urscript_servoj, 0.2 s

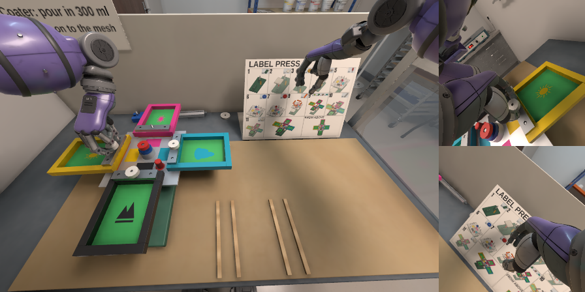R joints 143 58 -111 86 94 -54 14, 618 -304 229, 0 0 -100, 97 25 0, 39, tips 15 20 124, 24 73 125, 6 74 125, -10 40 66. L joints 133 45 -111 82 117 -114 -154, 460 289 154, 0 0 -100, 98 -19 0, 24, tips 14 -27 124, 24 -66 125, 5 -66 125, -10 -43 56. Torso joints 388. Base. Head -3 50. Camera 177 -4 463, 65 -3 -76, -4 -100 0
servoj([2.4977, 1.0200, -1.9312, 1.5065, 1.6403, -0.9484, 0.2384]) # right
rq_move(152) # right
set_thumb([0.015, 0.020, 0.124]) # right
set_index([0.024, 0.073, 0.125]) # right
set_middle([0.006, 0.074, 0.125]) # right
set_ring([-0.010, 0.040, 0.066]) # right
servoj([2.3161, 0.7844, -1.9389, 1.4355, 2.0360, -1.9849, -2.6908]) # left
rq_move(192) # left
set_thumb([0.014, -0.027, 0.124]) # left
set_index([0.024, -0.066, 0.125]) # left
set_middle([0.005, -0.066, 0.125]) # left
set_ring([-0.010, -0.043, 0.056]) # left
set_torso([0.388])
set_base([0.000, 0.000, 0.0000])
set_head([-0.0437, 0.8680])

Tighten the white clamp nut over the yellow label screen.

rq_move(150) # right
set_thumb([0.015, 0.019, 0.124]) # right
servoj([2.2907, 0.8237, -1.9083, 1.3654, 2.1464, -1.9358, -2.4565]) # left
rq_move(186) # left
set_index([0.024, -0.068, 0.125]) # left
set_middle([0.005, -0.068, 0.125]) # left
set_base([0.000, 0.000, -0.0003])
